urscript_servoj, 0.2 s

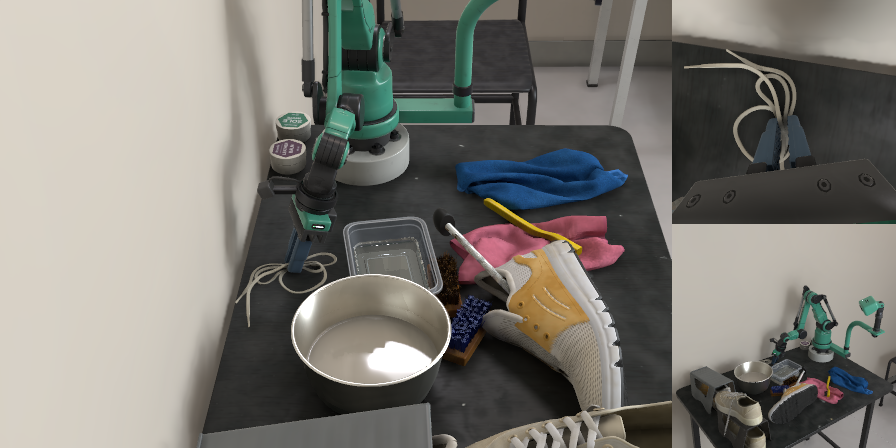R joints 6 31 166 -18 81 -114, 272 -83 764, 12 -33 -94, -94 -34 0, 9. Camera 1234 98 1572, -79 -10 -61, -8 100 -5
servoj([0.0972, 0.5353, 2.8887, -0.3212, 1.4222, -1.9936])
rq_move(225)

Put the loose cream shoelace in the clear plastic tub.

rq_move(234)
